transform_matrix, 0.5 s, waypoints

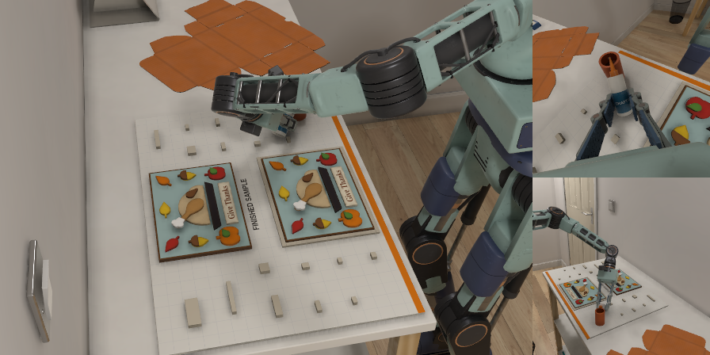R 428 -204 41, -48 -55 -69, -76 66 0, 30. Base. Camera 711 1060 1018, -14 -74 -66, -98 20 -1
matrix: -0.450 -0.755 -0.476 0.428 -0.521 0.655 -0.547 -0.204 0.725 0.002 -0.688 0.041; gripper: 0.030
base: 0.000 0.000 0.000

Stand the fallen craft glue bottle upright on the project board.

matrix: -0.450 -0.755 -0.476 0.428 -0.520 0.655 -0.547 -0.204 0.726 0.002 -0.688 0.056; gripper: 0.024
